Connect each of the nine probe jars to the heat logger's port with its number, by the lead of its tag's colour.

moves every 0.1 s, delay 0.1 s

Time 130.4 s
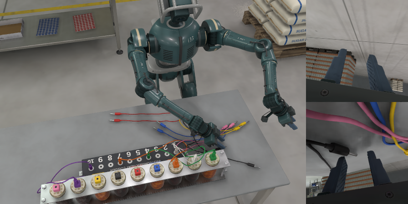C549 R587803440571570492511500599036e488744483 L670775449570570489514501599035e638722528

hold
hold
R489503492501498501500
R480503485501495502500
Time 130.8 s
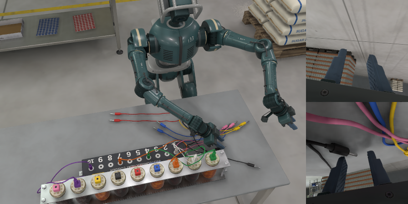C549 R587803440571570492511500599036e487744483 L670775449570570489514501599035e638722528

R484505488
R495507496
R501508500
R501508500
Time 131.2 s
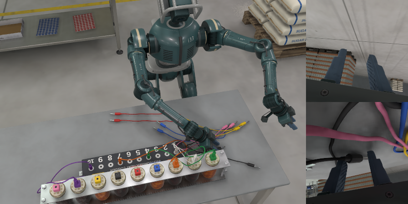C549 R581806436570571495507500600036e486748483 L670775449570570489514501599035e638722528

hold
hold
hold
R500504500500500500464
hold
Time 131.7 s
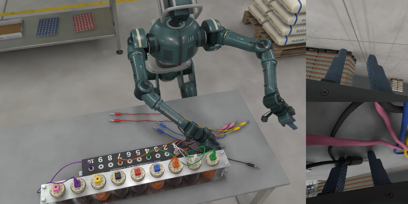C549 R581807436570571496507500600035e485749483 L670775449570570489514501599035e638722528

hold
hold
hold
hold
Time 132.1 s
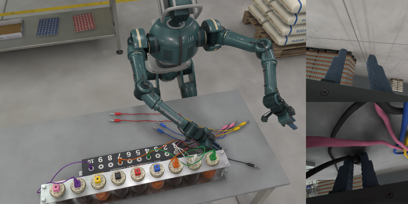C549 R581807436571570496507500600014e485749483 L670775449570570489514501599035e638722528

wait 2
R500498500500500501500 L505503507e508503507
R500490502500499502500 L512506516501500500500e516506514
R501478512500495504500 L522509527e524506525
R502472526500490507500 L528511536e529505534
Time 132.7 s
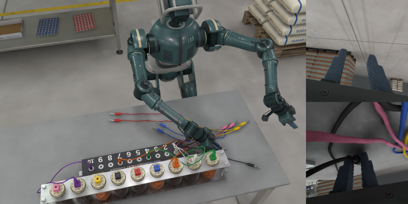C549 R581804437569572497505500600014e485744483 L673777454570571490514500599035e644723535

R502475541499484511500 L531513541e529505539
R502478553499479515500e508465503 L530514540e526510539
R501481558498476517500e514465505 L523511530e518512531
R501481560496475517500 L515507520e511507521
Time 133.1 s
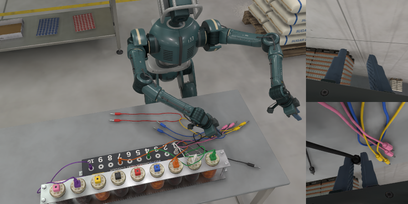C549 R582793456554584511479500598014e487730484 L686783471570570490514500599035e655727551

R501482558495476516500 L507503510
R500483551494478514500
R500487539495483510500
R500492525497489506500
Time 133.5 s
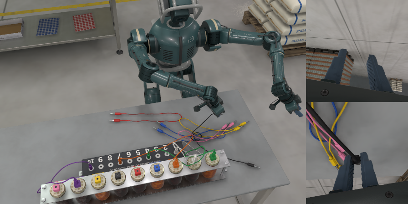C549 R582786478530594518449500586014e493720487 L689784475570570490515500599035e656728553

R501496513499495503500
L500500500
hold
R500500500500500500500
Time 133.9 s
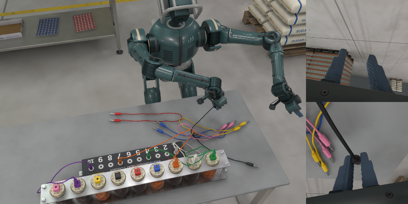C549 R582783484523596518441499581014e496717489 L689784475570570490514500599035e656728553

B500499499
B501497491
B502493477
B502489461
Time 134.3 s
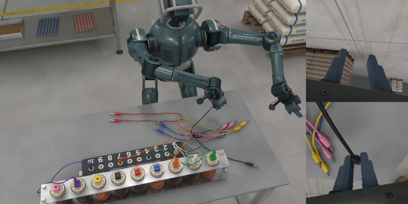C549 R580783484523596517442499581014e495717489 L688784473570571489515500599035e656728552

B503485449
B504481439
B504480434
B503480434
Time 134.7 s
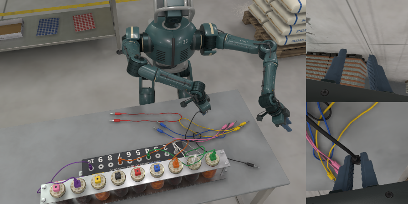C549 R555783473526596513457499590014e468717494 L659784443567571477532500595035e638728523

B503481436
B503483444
B503487456
B502491470
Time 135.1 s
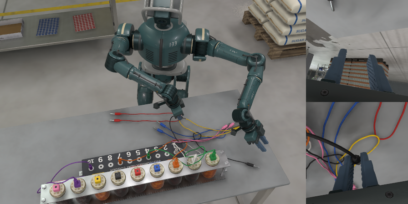C549 R526783467528596508475499597014e446717503 L622784419562570465549500587035e619728502

B501496485
hold
hold
hold
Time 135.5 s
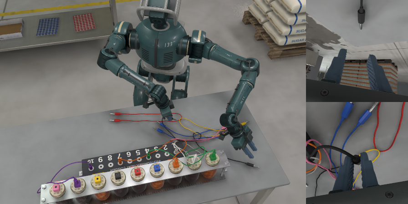C549 R520783466528596507478499598014e443717505 L614784414560570463553500585035e616728499

hold
L500515497500498500500
L502532494500496500500
L502541494500496500500
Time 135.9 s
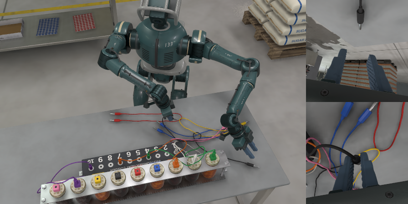C549 R520783466528596507478499598014e443717505 L615788413561571464551500586035e613731497

L501540495500496500500
L500530498
L500518499
L500511500
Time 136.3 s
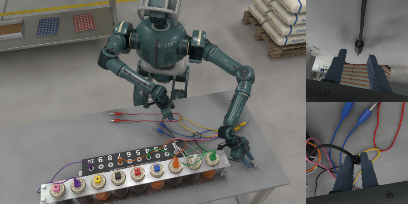C549 R520783466528596507478499598014e443717505 L615803412563571467547500588035e609737493

L500508500
L500504500
hold
hold
